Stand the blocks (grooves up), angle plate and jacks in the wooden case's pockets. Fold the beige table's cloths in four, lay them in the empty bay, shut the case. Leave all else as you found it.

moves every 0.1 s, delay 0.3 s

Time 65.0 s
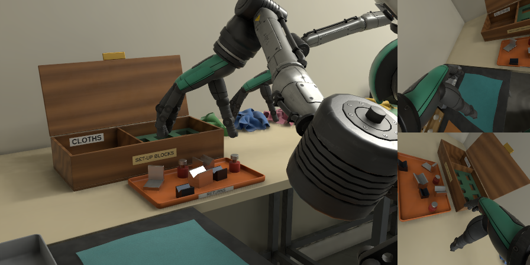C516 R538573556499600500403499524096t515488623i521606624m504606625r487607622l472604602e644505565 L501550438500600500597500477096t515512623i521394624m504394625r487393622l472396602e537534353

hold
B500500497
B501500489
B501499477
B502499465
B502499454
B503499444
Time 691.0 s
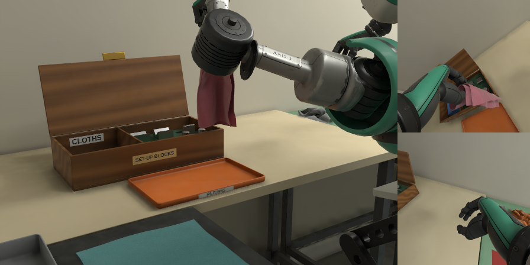C516 R615547619456586473448500585018t515531624i524563625m506563625r490541566l479539560e725531580 L510519554498600503552504415000t516459622i523444625m506444625r490457556l478458551e512515459

L466499484502500501500
L466499485501500502500
L466499485501499502500
L466498485502499501500
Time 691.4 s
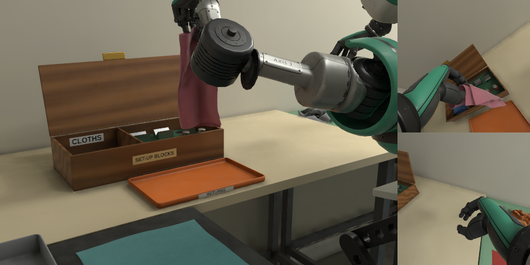C516 R615547619456586473448500585018t515531624i524563625m506563625r490541566l479539560e725531580 L497518548497600505552506415000t516459622i523444625m506444625r490457556l478458551e511519454

L466499485502500501500e502503491
L466499485502500501500
L466498484502500502500
L467499486
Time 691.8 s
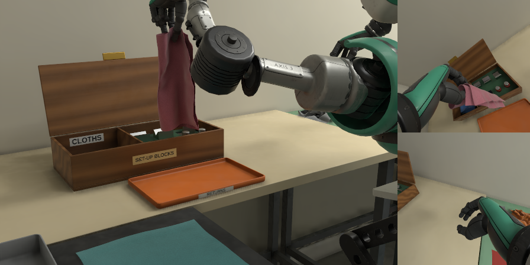C516 R615547619456586473448500585018t515531624i524563625m506563625r490541566l479539560e725531580 L483517542496600507552508415000t516459622i523444625m506444625r490457556l478458551e511522451

L467500489502500502500
L467500492502499502500
L467500496503499502500
L468500500504500503500
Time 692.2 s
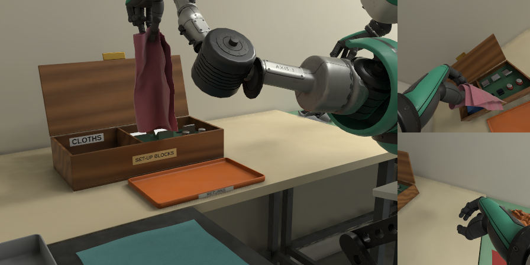C516 R615546619456586473448500585018t515531624i524563625m506563625r490541566l479539560e725531580 L470517536495599510552511415000t516459622i523444625m506444625r490457556l478458551e512523449

L468501505504500503500
L469502509505500504500
L469503513505500504500
L469503516505499504500
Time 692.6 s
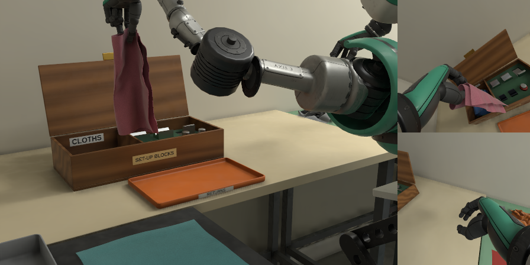C516 R615547619456586474448500585018t515531624i524563625m506563625r490541566l479539560e725531580 L456517534492599513552515416000t516459622i523444625m506444625r490457556l478458551e511523452

L470505518505499504500
L472507519506499504500e499495518
L475511519506500504500
L478513520505500504500
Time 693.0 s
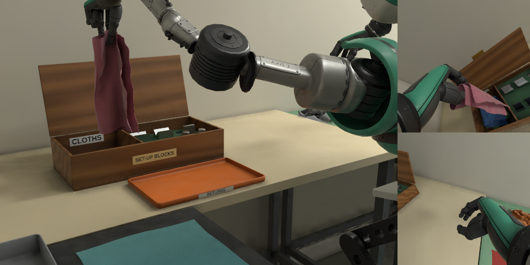C516 R615547619456586474448500585018t515531624i524563625m506563625r490541566l479539560e725531580 L443518539488597520551523417000t516459622i523444625m506444625r490457556l478458551e510521458

L482519521504500503500
L485521521504499503500
L488521519503499502500
L490516515503500502500
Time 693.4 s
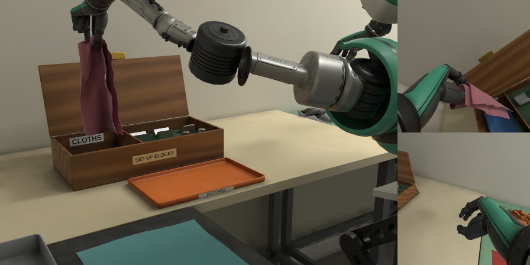C516 R615547619456586474448500585018t515531624i524563625m506563625r490541566l479539560e725532580 L433522547484595526549531419000t516459622i523444625m506444625r490457556l478458551e510520466

L493511510
L496506506
L499503503
hold
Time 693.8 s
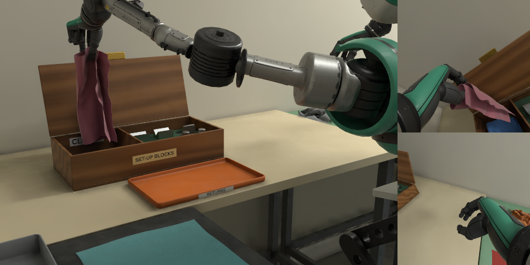C516 R615547619456586473448500585018t515531624i524563625m506563625r490541566l479539560e725532580 L428530555482594530549535420000t516459622i523444625m506444625r490457556l478458551e509523472

hold
hold
hold
hold
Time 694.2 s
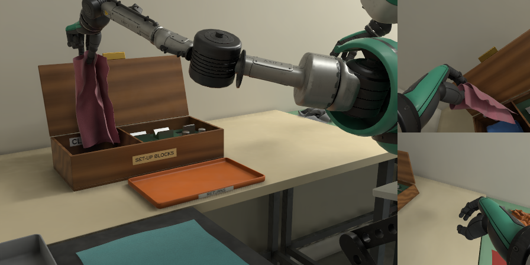C516 R615547619456586473448500585018t515531624i524563625m506563625r490541566l479539560e725532580 L427532557481593531548536420000t516459622i523444625m506444625r490457556l478458551e509523474

hold
hold
hold
hold
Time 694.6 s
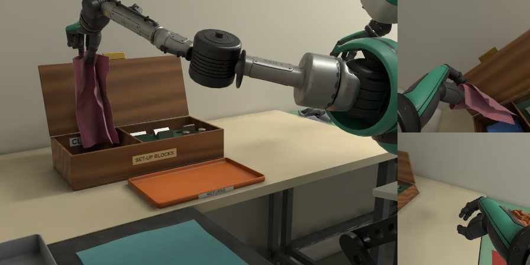C516 R615547619456586473448500585018t515531624i524563625m506563625r490541566l479539560e725532580 L427532557481593531548536420000t516459622i523444625m506444625r490457556l478458551e509523474

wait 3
L501500499
L501502498
L501505496499500499500
L502508495497500498500
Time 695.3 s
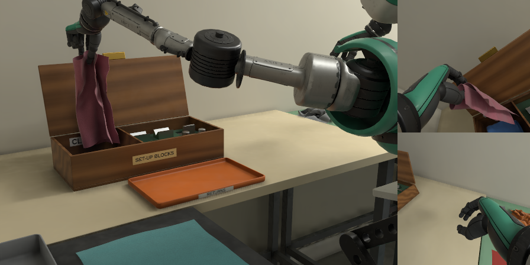C516 R615547619456586473448500585018t515531624i524563625m506563625r490541566l479539560e725532580 L427532557481593531548536420000t516459622i523444625m506444625r490457556l478458551e509523474

L503511493496500498500
L504513491496500497500
L503514488496500497500
L503514488495500497500
